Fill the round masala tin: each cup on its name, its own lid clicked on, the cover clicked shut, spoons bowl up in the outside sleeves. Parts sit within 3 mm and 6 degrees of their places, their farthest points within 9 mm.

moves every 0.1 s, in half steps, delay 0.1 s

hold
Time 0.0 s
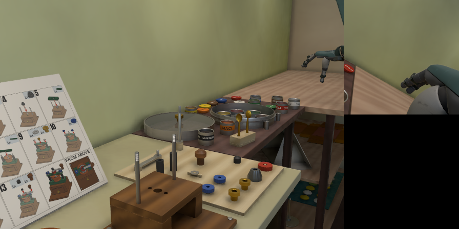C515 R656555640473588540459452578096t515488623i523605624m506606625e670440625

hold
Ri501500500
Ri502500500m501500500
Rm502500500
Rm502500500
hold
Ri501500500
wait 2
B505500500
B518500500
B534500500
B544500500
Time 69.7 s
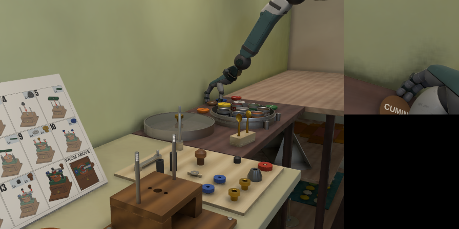C515 R546592656479597484439500579061t515509624i524584625m506585625e621471614

Ri500495500m500495500
Rt500504500i500495500m500495500
Rt500504500i500495500m500495500
Rt500499500i500499500m500495500
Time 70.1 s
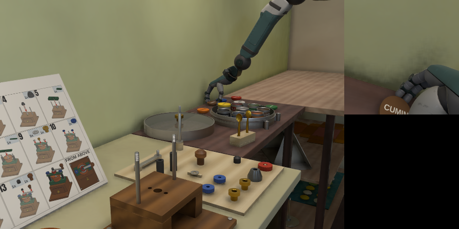C515 R546592656479597485439499579050t515514624i524579625m506580625e621472614

Ri500501500m500495500
R501500498t501508499i499496499m500497499
R503488495t501519498i499491499m500494499
R506470487t502526495i499488498m500491497
R518452467500498500500m500490497
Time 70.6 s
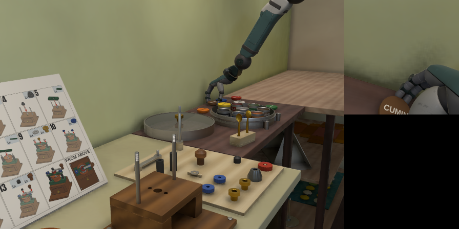C515 R546591655479597484439500579047t515516624i524577625m507577625e621471614

R534446443500496500500t501524495i499486498m499488497
R547452423500492500500
R553462410499492497500
R556472403499490497500
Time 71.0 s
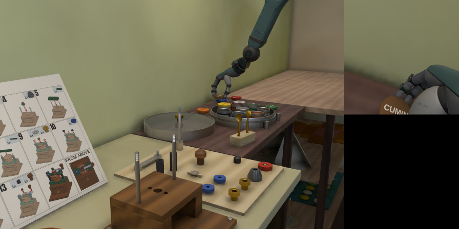C515 R554581643480597484436499577046t515516624i524577625m506577625e621455611

R556478398498490499500
R556482398500488500500
R556484398500488500500
R558486399498486499500
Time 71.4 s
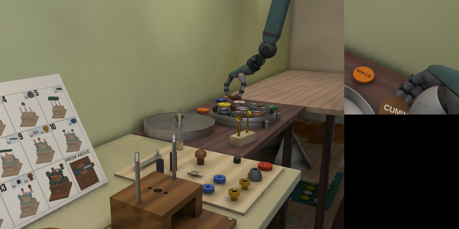C515 R567576624481597483431499572046t515516624i524577625m506577625e622443604

R556488398498486499500
R556490398498484499500
R555494400498484499500
R554502404498484499500
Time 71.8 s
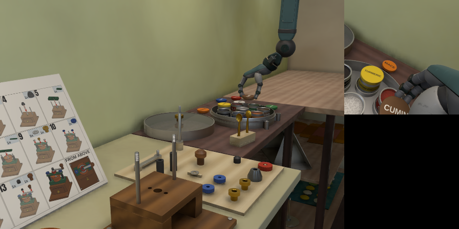C515 R579574604483597481424499565046t515516624i524577625m506577625e621437596

R548510415498484499500
R533520438500488500500
R518524462500492500500
R507518481
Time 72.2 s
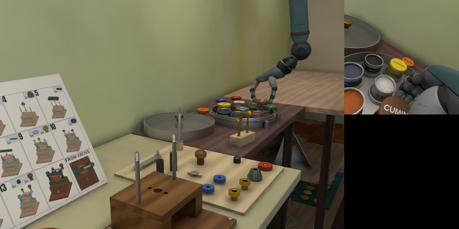C515 R588576589485597479418499557046t515516624i524577625m506577625e618437588

hold
R501500498498500499500
R500500500
hold
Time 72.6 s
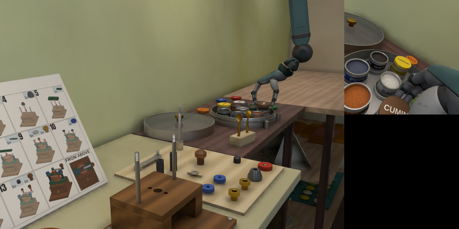C515 R589578588485597479417500556046t515516624i524577625m506577625e617440587

Rt503529493i498485497m500486496
R500508500t504539487i497479495m500481494
R500514500t504541487i497478495m500480494
R500518500t504542485i498477494m500479493
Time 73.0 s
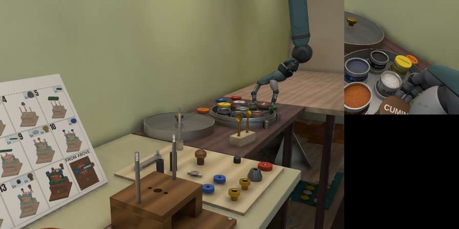C515 R589579588486597478417500556045t515517624i524577625m506577625e617440587

R499516502
R498516499
R498518499
R498522499
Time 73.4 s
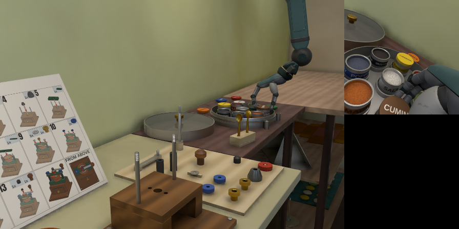C515 R589581588485597478417500556045t515517624i525576625m506576625e615443588

R498522499
R499522497
R499520497
R500510500
R502498501
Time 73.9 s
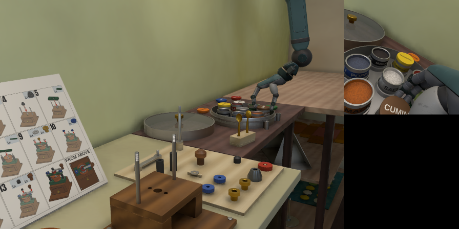C515 R589582588485596478417500556045t515516624i525575625m506576624e615444588

R502492501
R502488501
R502488501
R500492500t504536489i497482496m499483495
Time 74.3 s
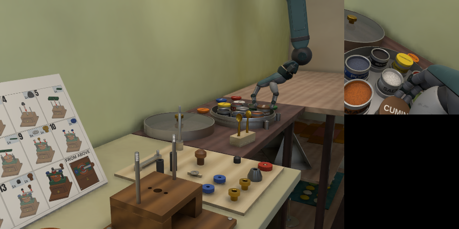C515 R589580588486597478417500556045t515516624i525575625m506576625e616442588

Rt503531492i498485497m499486496
hold
Rt504535490i498482496m500484495
R500500500t503529494i498486498m500487497
R500508500t501510499i499495499m500495499
